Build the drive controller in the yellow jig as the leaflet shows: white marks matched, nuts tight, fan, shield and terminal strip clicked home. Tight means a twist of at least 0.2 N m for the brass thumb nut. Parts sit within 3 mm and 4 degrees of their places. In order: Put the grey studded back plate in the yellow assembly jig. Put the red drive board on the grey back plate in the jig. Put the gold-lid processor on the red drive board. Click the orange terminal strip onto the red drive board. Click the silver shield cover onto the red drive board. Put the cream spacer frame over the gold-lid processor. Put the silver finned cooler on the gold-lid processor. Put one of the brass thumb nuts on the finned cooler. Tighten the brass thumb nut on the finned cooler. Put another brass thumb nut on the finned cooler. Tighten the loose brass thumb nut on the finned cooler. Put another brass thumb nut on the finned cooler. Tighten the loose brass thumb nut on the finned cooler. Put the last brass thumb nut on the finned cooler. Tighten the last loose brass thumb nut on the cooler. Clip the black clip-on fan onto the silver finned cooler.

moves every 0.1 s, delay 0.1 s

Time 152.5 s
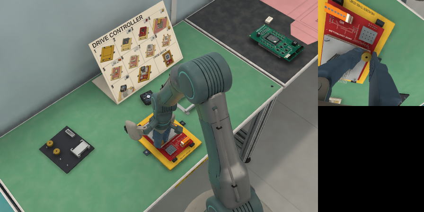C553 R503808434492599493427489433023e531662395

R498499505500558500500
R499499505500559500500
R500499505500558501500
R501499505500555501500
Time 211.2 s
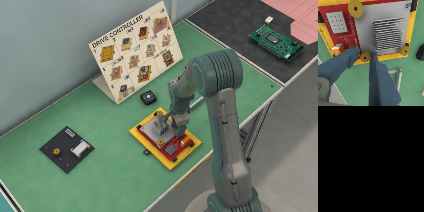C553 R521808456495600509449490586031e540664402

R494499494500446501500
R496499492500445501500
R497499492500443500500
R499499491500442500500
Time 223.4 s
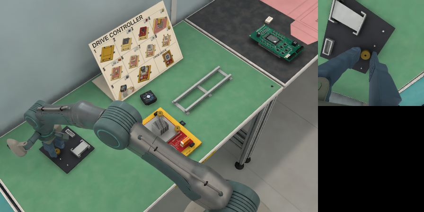C553 R401814426499600496454496411028e476704389

R502502501
hold
R502499500500500500490
hold
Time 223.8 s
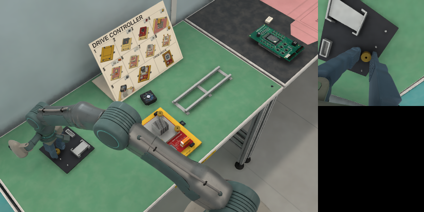C553 R401815427498600496454496411028e476705389

hold
hold
hold
hold
R501489499
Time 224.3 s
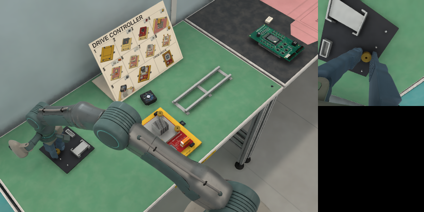C553 R401816427498600496454496411024e476705389

R502480500500499500500
R509472502500494500500
R518471505500488500500
R532477510500477500500
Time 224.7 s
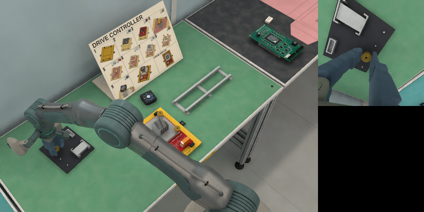C553 R403807427499600496460496409024e480697389

R544487514500467499500
R550492516500463499500
R551492516500462499500
R551491516500461499500
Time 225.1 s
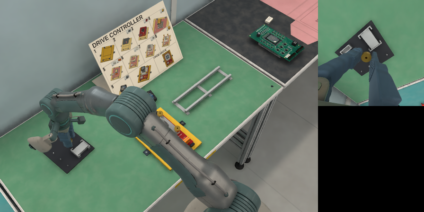C553 R421802433500600496507496400024e490686391

R550491517501461499500
R550492517501462499500
R550492516500462499500
R551492516500462499500
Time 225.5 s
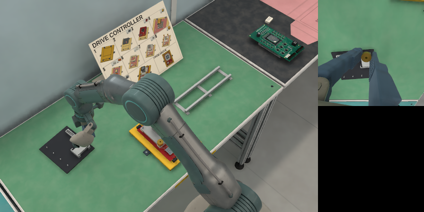C553 R443799440502600497561496421024e502676393

R551492517501462499500
R551492517501461498500
R550492516500461498500
R550492516500462499500
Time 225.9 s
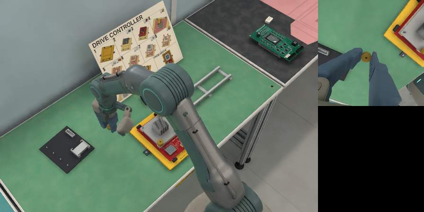C553 R464796447503600499594496467024e513670395

R550492517501462499500
R549494516501462499500
R545499515501465499500
R531512510501477499500
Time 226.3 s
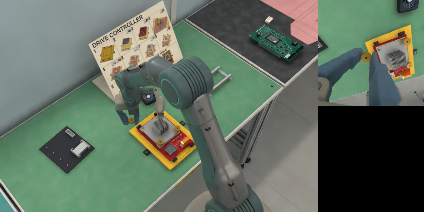C553 R485794454503600501597497523024e524665396

R515523505501489499500
R504522501501496499500
R500514499
R500505498
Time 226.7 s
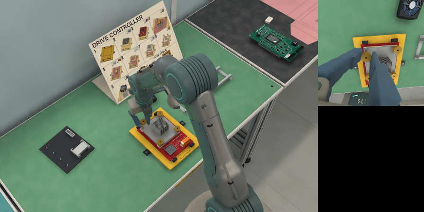C553 R491802457504600502592496539024e523668400

R500500499500500500500
hold
hold
hold
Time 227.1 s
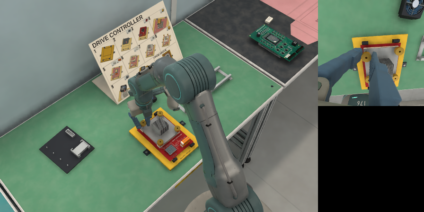C553 R491803457504600502592496539024e523669401

hold
R500499498
hold
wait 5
R500504499
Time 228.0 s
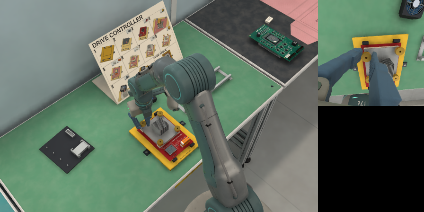C553 R491803456504600502592496539024e523668401

R500508499
R500508499
R500505499
R500504499
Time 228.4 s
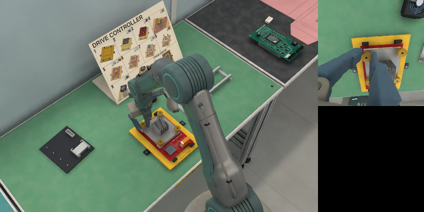C553 R491807456504600502592496539024e522670402

R500504499
hold
R500500499
hold
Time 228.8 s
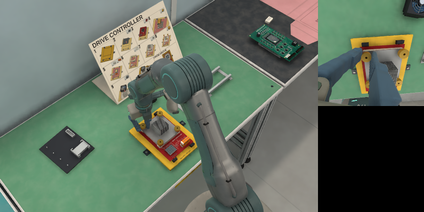C553 R491808456504600502592496539024e521671403

hold
R501500498500514500500
R501500496500529500500
R501500495500542500500
R500500494500550501500
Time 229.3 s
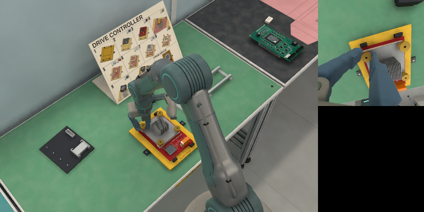C553 R491808455505600500600495502024e521671403

R499500494500554501500
R498500494499556501500
R497500495499556501500
R496500496499555501500
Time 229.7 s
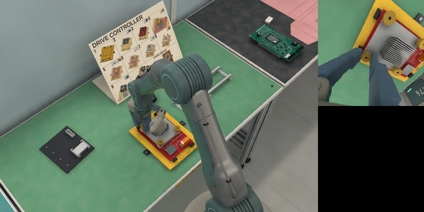C553 R490808453504600497570496429024e521671403

R495500497500555501500
R495500498500556501500
R494500499500556501500
R495500500500555502500
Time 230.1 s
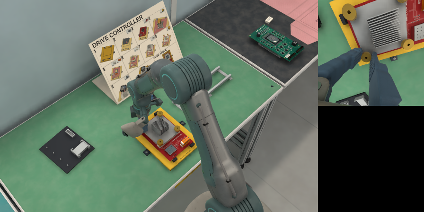C553 R488808452501600496495496400024e521671403

R495500501500555502500
R495499502500554501500
R497499502500547501500
R498499502500536501500
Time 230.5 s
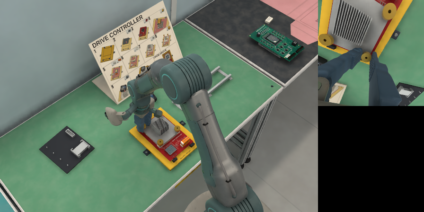C553 R486808453497600497427496432024e521671403

R499499501500520501500
hold
hold
R500499499500500500510
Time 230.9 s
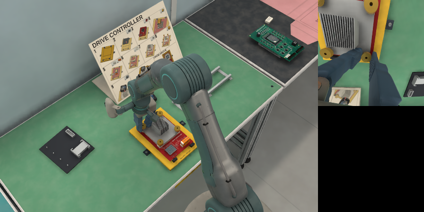C553 R485808453496600498416496446024e521671403

R500499498500496500507
R501498496500476501500
R503498494499455501500
R505498495499445500500
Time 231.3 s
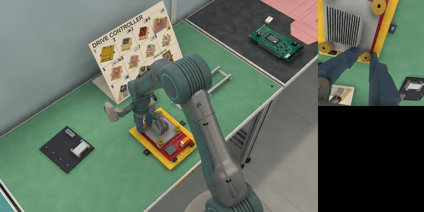C553 R486808452497600496439495421031e521671403

R507499496499444500500
R508499497499444500500
R508498499499443499500
R507498501499443499500
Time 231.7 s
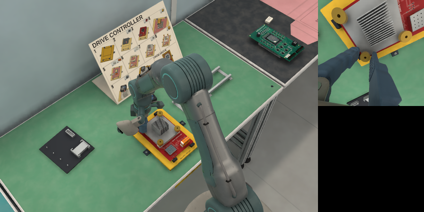C553 R489808451501600494519494402031e521671403

R507499502499444499500
R507499503499444498500
R505498504500444498500
R504498505500444498500
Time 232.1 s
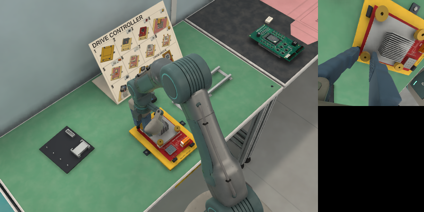C553 R491808453507600496586492450031e521671403

R503498506500444498500
R501499507501444498500
R499499507501448498469
R498499503501467499500
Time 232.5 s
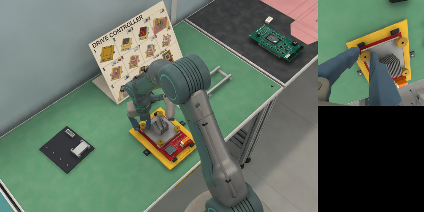C553 R492808456510599503595490529031e520671402

R498499499501492500500
R499499496500522500500
R500498494500545500500
R499498493500555501500
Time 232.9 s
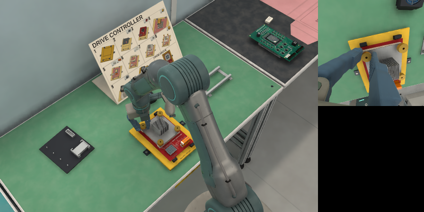C553 R491808455511599501599489506023e519672402

R498498493500557501500
R498498494499557501500
R497498494499557501500
R496498495500556501500
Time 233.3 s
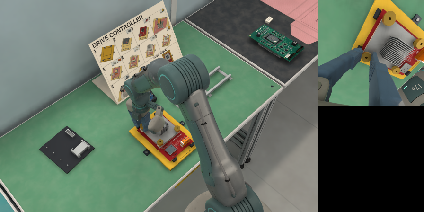C553 R490808453508599493570489429023e520672404

R495498496500556501500
R494498497500556501500
R494498499500556501500
R494498500500556501500
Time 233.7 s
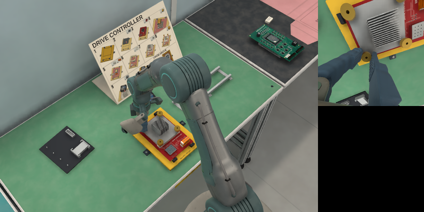C553 R488808452500599489493489401023e521672405

R495498501500556501500
R495498503500556501500
R496498503500553501510
R497498501500533501508
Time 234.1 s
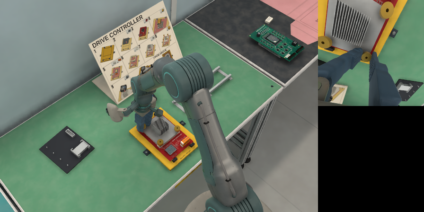C553 R486808453492599493422490438023e523671404

R498498498500507500500
R500498495501478500500
R503499494501455500500
R506499494500445500500
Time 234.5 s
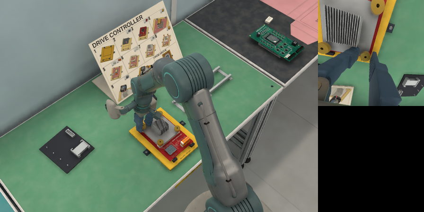C553 R486807452494600492439490421031e522671404

R508499496500443499500
R509499497500443499500
R508499499500444499500
R508499501500444499500
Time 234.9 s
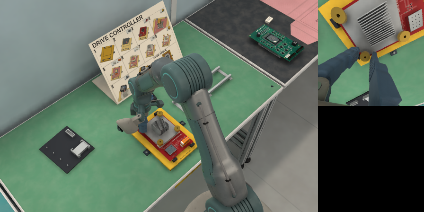C553 R489808451502600490519490402031e521672404

R507499502500444499500
R507499504500444499500
R506499505500444499500
R504499506500444499500
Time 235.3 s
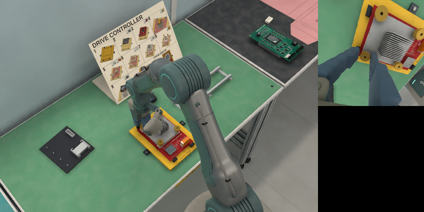C553 R492808453509599495586490450031e520672403

R502498506501444499500
R501498507501444500500
R500498506501448499500
R500499504501467499500
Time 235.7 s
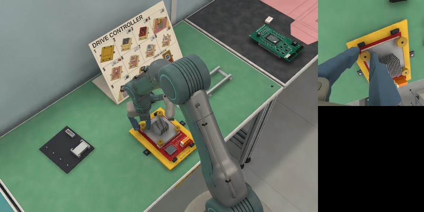C553 R492807456510599503595490529031e520671402

hold
hold
R500499499500500500500
hold
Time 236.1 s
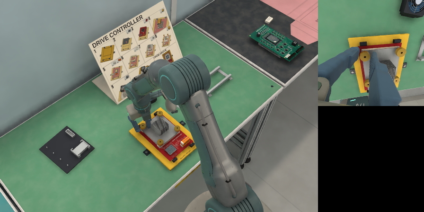C553 R492808457510599504591489539031e520671402

hold
R499499499500501500469
R498499498500504500500
R498499495500523500500
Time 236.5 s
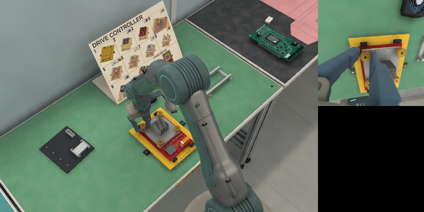C553 R491808456510599504592489537023e519671402

R500499494500545501500
R500499493500555501500
R499499493500557501500
R498499493500557501500
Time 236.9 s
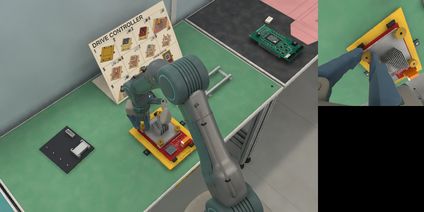C553 R491808454510599497593489464022e519672403

R497499494500556501500
R495499495500556501500
R494499496500556501500
R494499497500556502500
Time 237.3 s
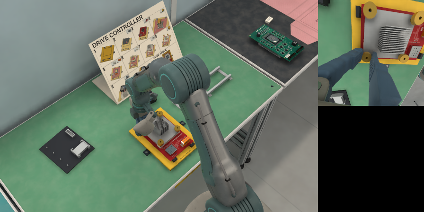C553 R489808452505599490534489407022e520673404

R494499499500556502500
R494498500500556501500
R494498501500556501500
R494498502500556501500
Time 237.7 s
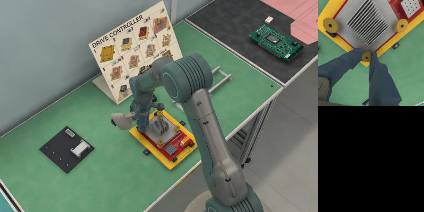C553 R487808452496599491453490412022e522672404

R495498503500552501510
R496498501500533501509
R497498499500508501500
R501499495500478500500
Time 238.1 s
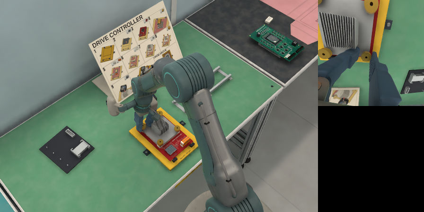C553 R485808453492599494417490445031e522671404

R504499493500454500500
R506499494500444500500
R508499496500443500500
R508499498500444500500
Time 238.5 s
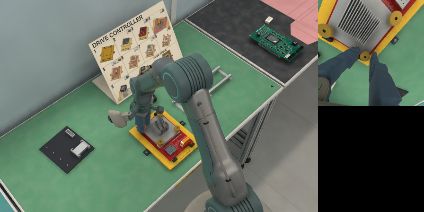C553 R487808451497599490478490403031e522672404

R508499499500444499500
R508499501501444499500
R508499502500444499500
R507498503500444499500
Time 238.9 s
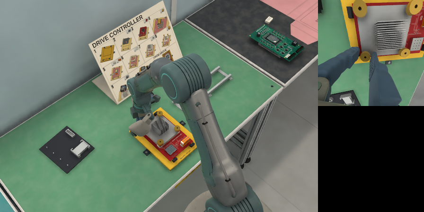C553 R490808452506599492558490419031e521672404

R505499505500444499500
R504499506501444499500
R503499507501444499500
R501498507501444499500
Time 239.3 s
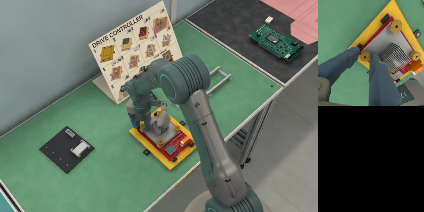C553 R492808455510599499599490489031e520672403

R499498506501447499469
R498499503501467500500
R497499499500493500500
R499499496500522500500
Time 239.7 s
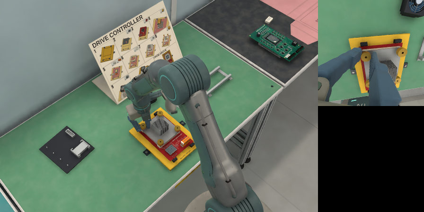C553 R491808456510599504592490537023e520671402

R500499494500545500500
R500499493500556501500
R498499493500558501500
R497499494500557501500
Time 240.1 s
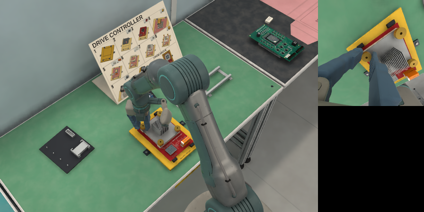C553 R491808454510599497593489464023e519672403

R496499494500556501500
R495499495499556501500
R495499496499556501500
R494499497500556501500
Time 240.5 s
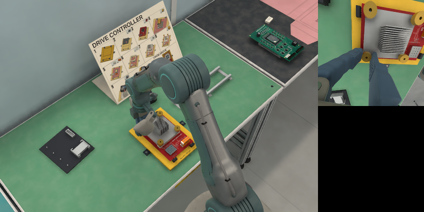C553 R489808452504599490535489407023e520673404

R494499499500556501500
R494499500500556501500
R494499501500556501500
R495499502500556501500
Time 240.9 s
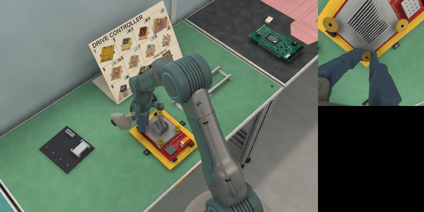C553 R487808452496599491453490412023e522672404

R496499503500553501500
R498499502500533501500
hold
R500499499500501501500
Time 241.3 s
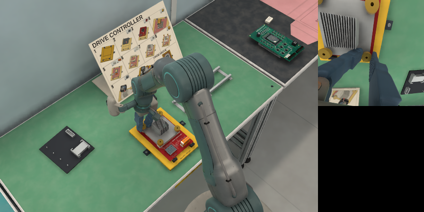C553 R485808453492600494417490446023e522671404

hold
R500499499500500501510
R499499498500500501508
R498498497500496501500
R500498495500477500500
